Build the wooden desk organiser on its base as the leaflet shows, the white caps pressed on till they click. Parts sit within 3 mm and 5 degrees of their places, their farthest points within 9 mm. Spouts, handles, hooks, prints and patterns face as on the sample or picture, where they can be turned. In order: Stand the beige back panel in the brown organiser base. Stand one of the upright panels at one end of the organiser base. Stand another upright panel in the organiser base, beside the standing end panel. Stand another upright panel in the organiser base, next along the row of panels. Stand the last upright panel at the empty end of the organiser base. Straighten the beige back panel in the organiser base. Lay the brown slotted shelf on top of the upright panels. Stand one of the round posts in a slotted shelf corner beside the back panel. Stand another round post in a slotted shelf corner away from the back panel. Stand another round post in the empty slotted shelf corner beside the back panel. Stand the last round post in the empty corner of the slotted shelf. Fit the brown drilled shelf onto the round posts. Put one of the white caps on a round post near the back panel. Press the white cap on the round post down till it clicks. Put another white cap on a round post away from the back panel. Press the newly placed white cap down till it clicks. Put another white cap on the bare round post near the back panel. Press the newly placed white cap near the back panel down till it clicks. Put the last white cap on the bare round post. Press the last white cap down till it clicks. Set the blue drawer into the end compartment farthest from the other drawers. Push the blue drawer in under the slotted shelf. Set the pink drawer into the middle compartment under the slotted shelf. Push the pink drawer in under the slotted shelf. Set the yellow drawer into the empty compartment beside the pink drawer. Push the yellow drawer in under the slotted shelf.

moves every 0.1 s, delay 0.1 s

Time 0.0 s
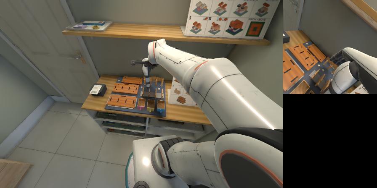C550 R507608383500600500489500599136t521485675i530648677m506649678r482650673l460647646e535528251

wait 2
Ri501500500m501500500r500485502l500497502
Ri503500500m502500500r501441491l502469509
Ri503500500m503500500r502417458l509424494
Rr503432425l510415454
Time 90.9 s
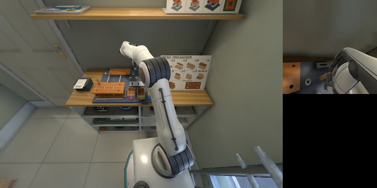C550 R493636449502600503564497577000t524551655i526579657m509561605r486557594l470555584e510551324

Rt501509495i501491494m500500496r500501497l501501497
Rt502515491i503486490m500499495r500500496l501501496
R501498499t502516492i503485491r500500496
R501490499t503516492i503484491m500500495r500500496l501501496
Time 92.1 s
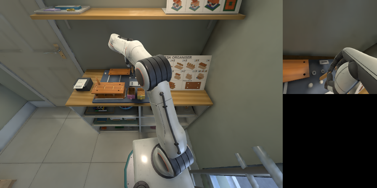C550 R477620435502600503564496576000t524553654i526577656m509561591r486558582l469559574e507545313

R461494465
R462494465
R462494464m500501499r500502499
R461493464
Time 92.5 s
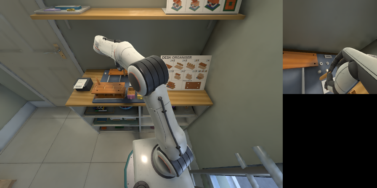C550 R460617421502600503564496576000t524553654i526577656m509563589r486560580l469559573e502542307

R462494465
R462494465
R463494466
R461494465
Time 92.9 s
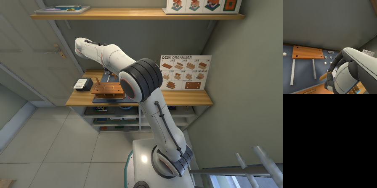C550 R442614406502600503564496576000t524553654i526577656m509564589r486561580l469559572e496542302

R461494465
R462494465
R463494466
R465498468
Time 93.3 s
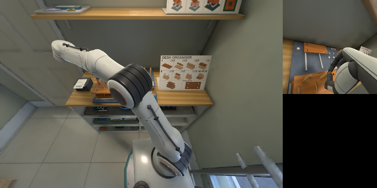C550 R425612391502600503564496576000t524553654i526577656m509564589r486561580l469559572e489545298

R470503472
R480509481
R491512490
R499509497
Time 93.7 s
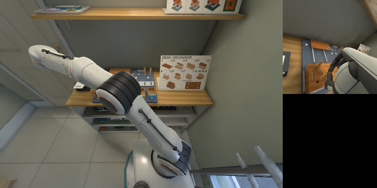C550 R412613379502600503564496576000t524553654i526577656m509564589r486561580l469559572e482548296

hold
hold
R501501500
R502504500
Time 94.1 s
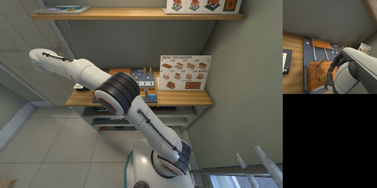C550 R411616378502600503564497577000t524553654i526577656m509564589r486561580l469559572e482549296

R502506499
R501505499
R500506499
R500507499
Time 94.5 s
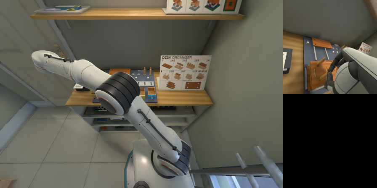C550 R411618379502600502564497577000t524553654i526577656m509564589r486561580l469559572e482549296

R501511498
R502515497
R502516497
R502515497
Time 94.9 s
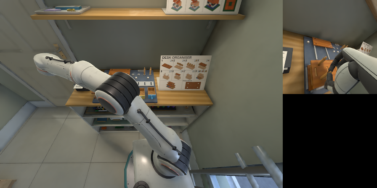C550 R411621379502600503564497577000t524553653i527577655m509564589r486561580l469559572e481549296

R501514498
hold
R501513498
hold
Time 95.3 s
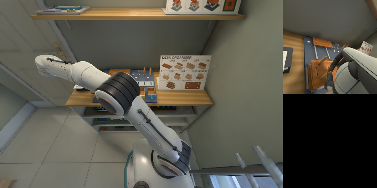C550 R411622379501600504564497577000t524553653i527577654m509564589r486561580l469559572e481549296

hold
R501509499
R501505499
R501501500
R502498500t502513495i502489495
Rt501504498i501496498
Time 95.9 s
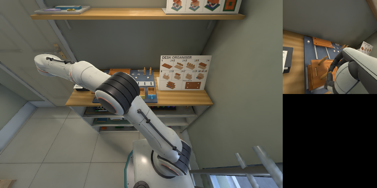C550 R411621379502600503564497577000t524553653i527577655m509564589r486561580l469559572e481549296

Rt500499499i500500499
R501499499t500498499i500501499
Rt500498499i500502499
Rt500498500i500502500
Rt500494500i499507500m500499503r500499502l500499502
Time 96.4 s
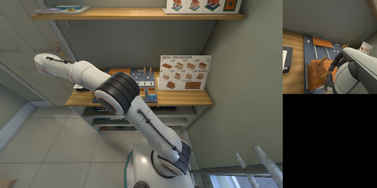C550 R411621378502600502564497577000t524550653i527579655m509564589r486561580l469559572e481549296

Rt500494501i498508501m500499508r500500505l500499504
Rt501497501i499507501m500499508r500498505l500498504
Rt500499501m499500509r500495506l501498508
R501498500t500499501i499502501m499500508r500497506l501498506
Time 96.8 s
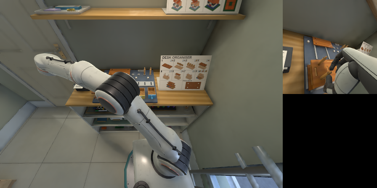C550 R411621378502600502564497577009t524545654i525588656m509563597r486559585l469557577e481549296

R501490500m500498506r500498505l500501504
R502481500i500501500m500499504l501500503
R507473503r500500503
R515471509
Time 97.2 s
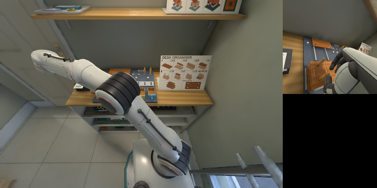C550 R411616379502600502564497577010t524544654i525590656m509561604r486556591l469556583e482549296

R528478520m500501501r500501502l500499501
R540490529r500501502
R547501534
R549506534
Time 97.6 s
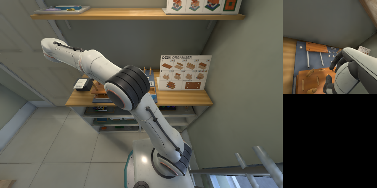C550 R425609389502600502564497577011t524544654i525590656m509562605r486557594l469555585e488544297

R549508534
R549509534
R550510535
R549510535
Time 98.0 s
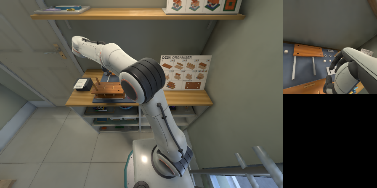C550 R446613404502600502564498577011t524544654i525590656m509562605r486557594l469555585e498540300

R548509535
R549509535
R549510535
R550510535
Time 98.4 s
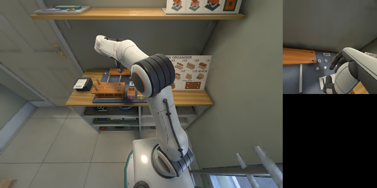C550 R468617420502600501564498577011t524544654i525590656m509562605r486557594l469555585e505540304

R549510534
R549510535
R549510535
R548510535
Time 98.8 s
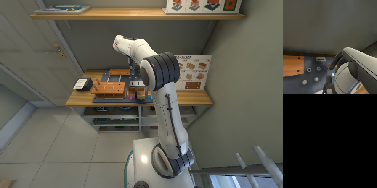C550 R489622435502600501564498577011t524544654i525590656m509562605r486557594l469555585e511541311

R544510532
R538511527
R524511517
R510511507
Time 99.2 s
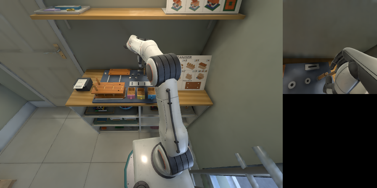C550 R507627448502600501564498577011t524544654i525590656m509562605r486557594l469555585e516546319

R502507501
hold
hold
hold
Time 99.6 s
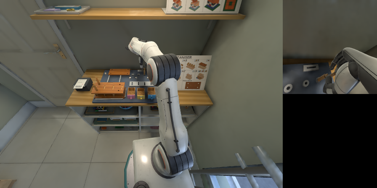C550 R508630449502600502564497577011t524544654i525590656m509562605r486557594l469555585e517547321

R500505499
R499511499
R499514499
R500511499
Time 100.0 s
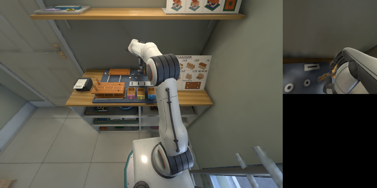C550 R507633449502600502564497577011t524544654i525590656m509562605r486557594l469555585e516547321

R501506499
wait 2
Rt500503500i500498500
Rt500505500i500495500
hold
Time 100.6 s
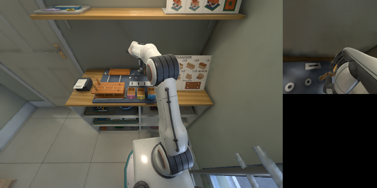C550 R507636449502600503564497577010t524544654i525590656m509562605r486557594l469555585e516548322

Rt500503500i500495500
Rt500502500i500495500
Rt500502500i500495500
Rt500503500i501495500
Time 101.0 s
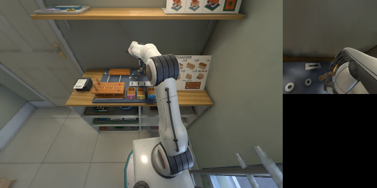C550 R507636449502600503564497577002t524549654i525584657m509562605r486557594l469555585e516548322

Rt500503500i501495500
Rt500504500i501495500
Rt500499500i500499500
Rt501505497i501494496m500500498r500500498l501500498
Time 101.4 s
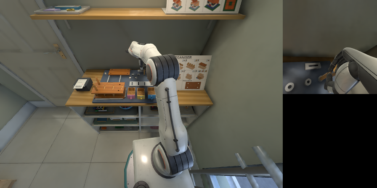C550 R507636449502600503564497577000t524552655i526579657m509562605r486557594l469555585e516548322

Rt502512493i502488492m500499495r500500496l501501496
R501498499t503517491i503484490r500500496
R501490499i503486492m500500495r500500496l501501496
R499481498t502517493i503485492m500500495r500500496l501501497
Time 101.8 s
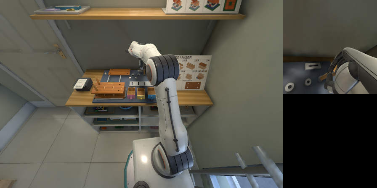C550 R508636449502600503564497577000t524553653i526577655m509561601r486557590l470556581e516548322

R491472490t502516493m500500496r500500496l501501497
R482468481m500500496r500501496l500501497
R474472472i498485490m500500496r500501496l500501497
R468481466
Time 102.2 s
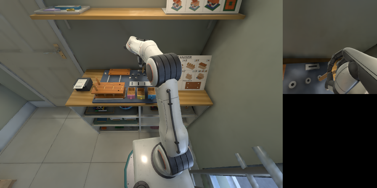C550 R503625445502600503564496576000t524555654i532577657m509561596r486557586l470557577e516544317

R464487462t505515493i500484490m500501496r499501496l500501497
R464490462
R464493462
R463493461t503516492m500502498r500502498l500501499
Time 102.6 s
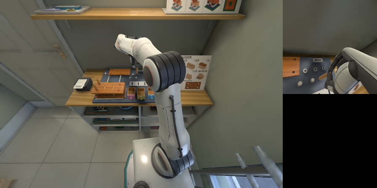C550 R489619430502600504564496576000t524554654i526577657m509562591r486558581l469559573e513538307

R463493461
R464493462
R464494462
R465494462
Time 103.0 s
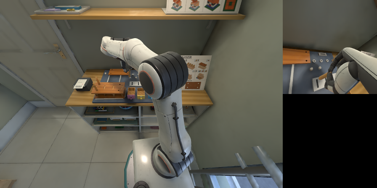C550 R472616414502600504564496576000t524554654i526577657m509564589r486560579l469560572e510535298

R466494463
R469496467
R478501476
R490506488
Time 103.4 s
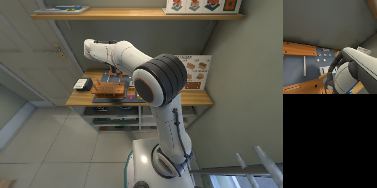C550 R457614399502600504564496576000t524554654i526577657m509564589r486560579l469560572e507534293

R497506495
hold
hold
hold
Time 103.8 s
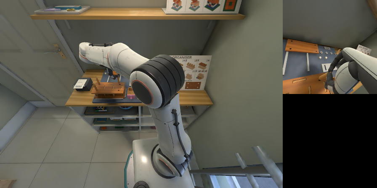C550 R454616395502600503564496576000t524554654i526577657m509564589r486560579l469560572e506534292

R500499500499500498500
R500500500497500495500
R499501499497500494500
R500501499497500495500
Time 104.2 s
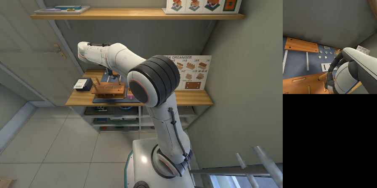C550 R454616395507600500564496577000t524554654i526577657m509564589r486560579l469560572e505535294

R500500499498500497500
hold
hold
hold
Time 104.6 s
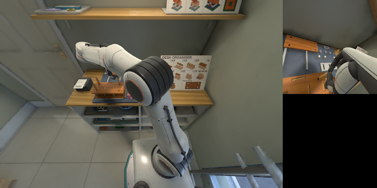C550 R453616395511599498564495577000t524554654i526577657m509564589r486560579l469560572e502537296

R502502500
R503505500501500500500
R502507500
R501508499
R501511498
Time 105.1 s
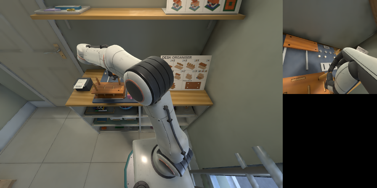C550 R454618396511599498564494577000t524554654i526577657m509564589r486560579l469560572e502537296

R501514497
R502516497
R502517497
R502515497
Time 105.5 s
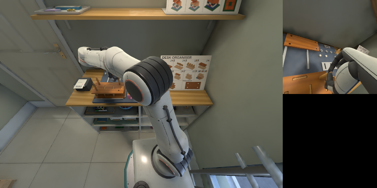C550 R454621396510599499564494577000t524553654i526577655m509564589r486560579l469560572e502537296

hold
hold
R502510499
R502506499
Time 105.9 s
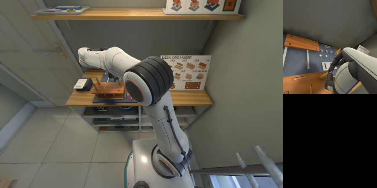C550 R453621396510600500564494577000t524553653i527577655m509564589r486560579l469560572e502537296

R502502500
R502499501t502512494i502488494r500501500
R502499500t501504498i501496498
Rt500500499i500501499r500499500
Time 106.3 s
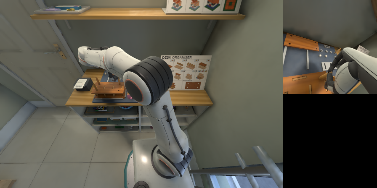C550 R454621396511599499564494577000t524553654i526577656m509564589r486560580l469560572e502537296

R501499499t500499500r500499500
Rt500498500i500502500
Rt500497500i500502500
Rt500493501i499508500m500499503r500500502l500499502
Ri499508500m500499508r500497504l500500504
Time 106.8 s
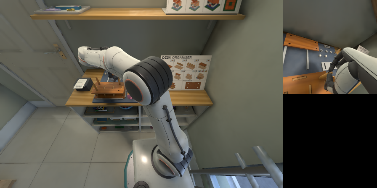C550 R454621396511599498564494577001t524550654i526580655m509564589r486560580l469560573e502538296

Rt501496501i499506501m500499508r500498508l500498505
Rm500500509r500499506l501497508
Rm500499508r500500504l501496505
Rm500498506r500500503l501498504
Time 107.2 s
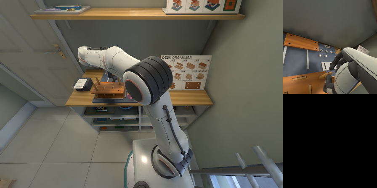C550 R454621396511599498564494577009t524545655i525588656m509563599r486557588l469557580e502538296

R501498499t500499500i500502500m500499504r500500503l501500503
R501491500r499500503l501500503
R502482500r499500503
R506474503500502500500r500500503
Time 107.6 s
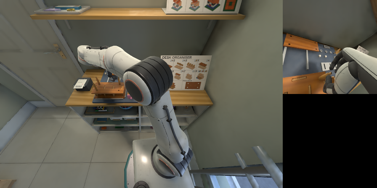C550 R454619396511599498564494577010t524544655i525590656m509561605r486557591l470555584e502537296

R512471508500504500500r500500502
R525479519500507501500
R538490528500510501500
R545502534501512501500
